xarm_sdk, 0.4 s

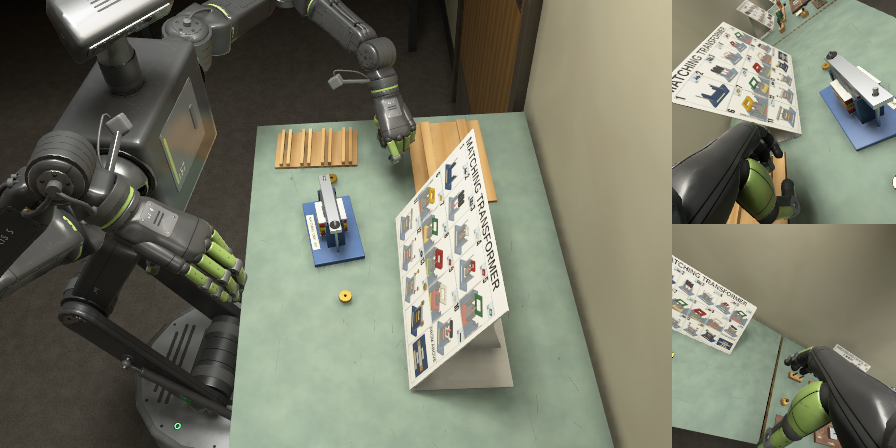R 285 -399 500, 0 0 -100, 100 0 0, 96, tips 15 -12 123, 21 106 124, 4 106 125, -13 107 122, -28 104 102. L 442 242 102, -1 -1 -100, -50 86 0, 17, tips 17 -24 107, 17 -70 108, 6 -43 74, -10 -40 66, -22 -39 59. Base. Camera 610 -888 1234, -17 62 -77, 98 19 -6
right.set_servo_cartesian([285.0, -398.8, 500.4, 180.0, -0.1, 90.0])
right.set_gripper_position(850)
right.move_thumb(15.0, -12.1, 123.1)
right.move_index(21.1, 105.7, 124.2)
right.move_middle(4.0, 106.3, 125.3)
right.move_ring(-12.5, 106.7, 121.6)
right.move_little(-28.2, 104.4, 102.2)
left.set_servo_cartesian([441.8, 242.1, 101.8, 179.9, -0.8, -149.7])
left.set_gripper_position(154)
left.move_thumb(16.7, -24.2, 106.9)
left.move_index(17.1, -69.8, 107.9)
left.move_middle(6.4, -43.2, 73.7)
left.move_ring(-9.6, -40.5, 65.9)
left.move_little(-21.6, -39.3, 59.5)
base.move(0.0, 0.0, 0.0)

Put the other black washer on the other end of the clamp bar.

right.set_servo_cartesian([286.2, -399.2, 500.0, 180.0, -0.1, 90.0])
right.move_thumb(14.9, -12.0, 123.1)
right.move_index(21.1, 105.6, 124.3)
left.set_servo_cartesian([537.2, 256.4, 86.7, 179.7, -0.3, -146.0])
left.set_gripper_position(156)
left.move_thumb(16.6, -24.8, 106.9)
left.move_index(16.3, -70.4, 107.8)
left.move_middle(6.4, -43.2, 73.8)
left.move_ring(-9.6, -40.6, 65.9)
left.move_little(-21.4, -38.6, 58.9)
base.move(0.0, -0.1, 0.0)
